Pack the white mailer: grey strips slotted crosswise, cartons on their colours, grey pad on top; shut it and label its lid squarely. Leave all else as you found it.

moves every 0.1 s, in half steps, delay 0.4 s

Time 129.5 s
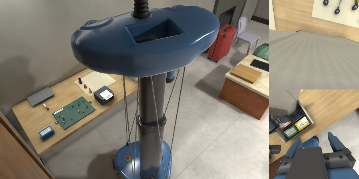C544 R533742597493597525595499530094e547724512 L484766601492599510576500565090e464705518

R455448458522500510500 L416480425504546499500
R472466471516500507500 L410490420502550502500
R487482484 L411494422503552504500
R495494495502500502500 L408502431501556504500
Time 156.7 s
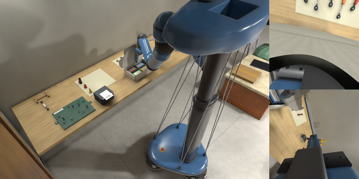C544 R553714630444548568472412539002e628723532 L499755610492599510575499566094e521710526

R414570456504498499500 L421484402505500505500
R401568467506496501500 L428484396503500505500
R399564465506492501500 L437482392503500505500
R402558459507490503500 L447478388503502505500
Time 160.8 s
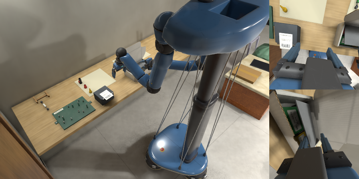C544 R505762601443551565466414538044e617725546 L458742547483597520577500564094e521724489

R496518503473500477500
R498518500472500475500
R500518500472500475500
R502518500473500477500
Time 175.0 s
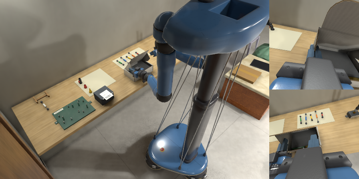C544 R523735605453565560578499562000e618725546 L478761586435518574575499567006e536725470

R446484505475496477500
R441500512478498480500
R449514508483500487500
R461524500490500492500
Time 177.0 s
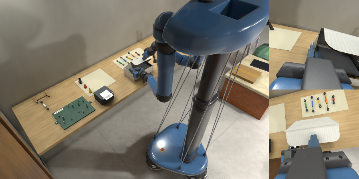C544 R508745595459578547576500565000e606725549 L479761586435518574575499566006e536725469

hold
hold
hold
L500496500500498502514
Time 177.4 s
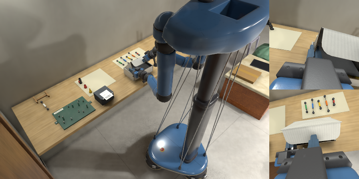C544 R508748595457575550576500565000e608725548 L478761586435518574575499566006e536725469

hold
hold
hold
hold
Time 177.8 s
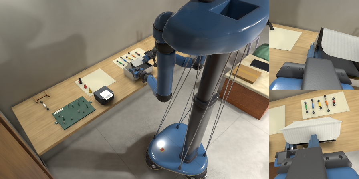C544 R507748595457575550576500565000e608725548 L478761586435518574575500566006e536725470

R500502502
L502502498
L507500493
L515496483
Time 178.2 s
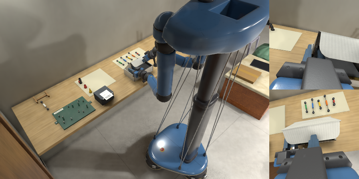C544 R508748595457575550576500565000e608725548 L478760586434517573574500567020e536725470

L523494471
L525496464498500498480
L518504460491500496500
L502514459484498493500
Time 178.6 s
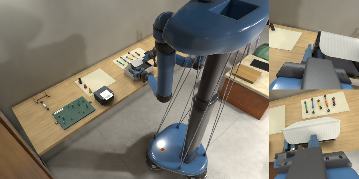C544 R507748595457575550576500565000e608725548 L480760584434518573574500567020e536725467

L486524460476500491500
L479526466473504489500
L480516473480510490500
L483504479484514491500
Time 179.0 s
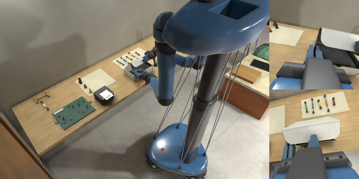C544 R508748595457575550576500565000e608725548 L483761575434524571574502567000e538723459

L485490487489516494500
L485478495493516497500
L482474500496518499500
L475476509494520499500
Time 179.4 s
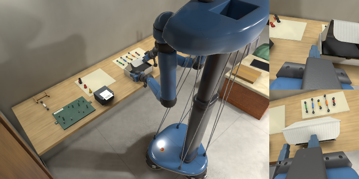C544 R508748595457575550576500565000e608725548 L479765569442541570579507561000e542722455

L469478520487522498500
L466484531478528494500
L463492540467534490500
L466492544461540488500
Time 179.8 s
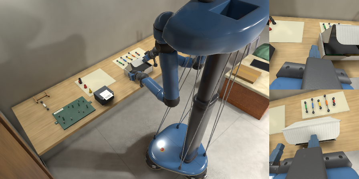C544 R508748595457575550576500565000e608725548 L474760568452545575586508550000e546722458

L471490540460544486500
L480492543460546486500
L488496549459546488500
L495494558459544488500
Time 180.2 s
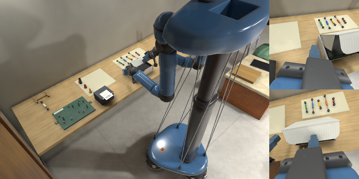C544 R508748595457575550576500565000e608725548 L467757576474564573596510525000e536725475

L503486565456542486500
L513480567461538488500
L525478564467530490500
L542484565476520495500
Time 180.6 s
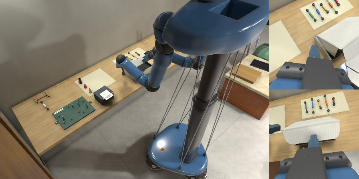C544 R508748595457575550576500565000e608725548 L463755587504584554599503489000e514721498

L554496567487510496500
L560508563496504499500
L556512554
L549516539
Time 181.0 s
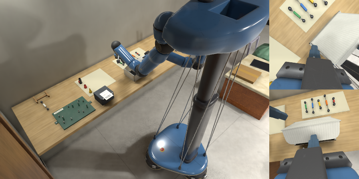C544 R508748595457575550576500565000e608725548 L469751602520594528594490467000e503708521

L541516522
L533516512
L530516506
L523514503
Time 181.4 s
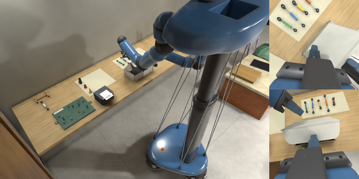C544 R508748595457575550576500565000e608725548 L481754614521594526593488465000e506704529

L517510503
L509506502
L504502499
hold
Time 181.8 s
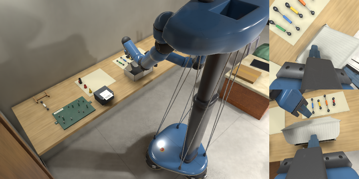C544 R508748595457575550576500565000e608725548 L488757616521594526593489465000e509706528

L500500500
hold
hold
R498504502502500502500 L500500502
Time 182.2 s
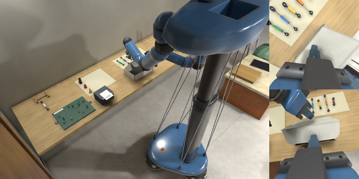C544 R508748595457575550576500565000e608725548 L489758616521594526593488465000e510706528

R498508502 L500502502500502500500
R497516505502502502500 L501504504500504498500
R497522507 L501504504
R497528507500502502500 L503506504498502500500
R497528507 L505506503498502500500
R499526504 L504504501
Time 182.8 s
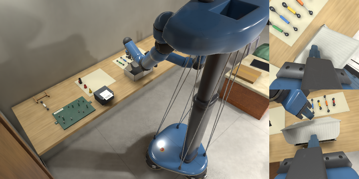C544 R507749595456574551576500565000e609725548 L489758616522594526593488464000e510705529

R499522504 L502504500
R500518502
R500512500498500498500
hold
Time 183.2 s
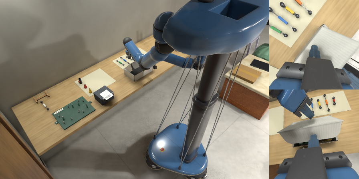C544 R507754596456573552577500564000e609725548 L490760617523594525592488463000e510705529

L500500500
hold
hold
hold
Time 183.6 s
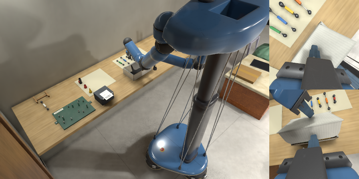C544 R507757596456574552577500564000e610725548 L490760616523594525592488463000e510705529

hold
hold
L498502500
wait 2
R497504505500500498500 L498500502
R495508507 L497502505
R494514509497500496500 L493504507
R492516512495500497500 L494504509
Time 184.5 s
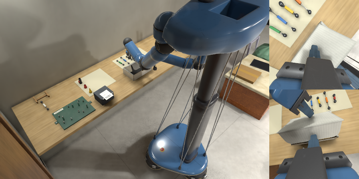C544 R507757596456574552577500564000e610725548 L490760616523594525592488463000e510705529

R492514512495500497500 L494504509
R494512509497500496500 L495504507
hold
R496504503
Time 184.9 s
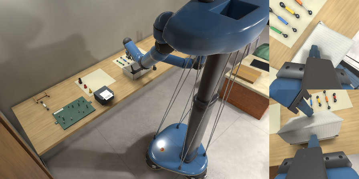C544 R506759598458575551577500564000e608725549 L489761618523594525592488463000e509704531

hold
L500502500
hold
hold
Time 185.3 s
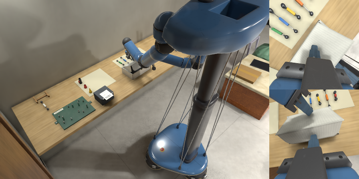C544 R506761599459576550577499564000e607725549 L489761619523594525592488463000e509703532

R497504505498498498500 L498502502500498500500
R495508507 L495504505
R492512512495498497500 L492506510500498500500
R491514514493496497500 L490506512500496500500
R491514514495496497500 L492506510500496500500
R492512512495498497500 L494506509
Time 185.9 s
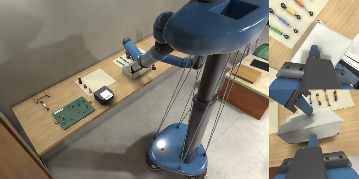C544 R506761599459577549576499565000e606725549 L488761619522594525592488464000e508702532

R495508507 L497504505500498500500
L498502502
hold
hold
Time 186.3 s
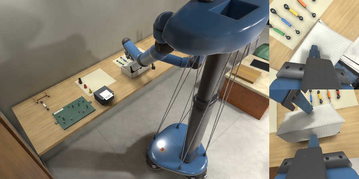C544 R504764601460580545575500567000e603724551 L487763621522594526593488466000e507700534

hold
R495504507 L496502503
R494506509500500498500 L495504507
R493510514 L492506512
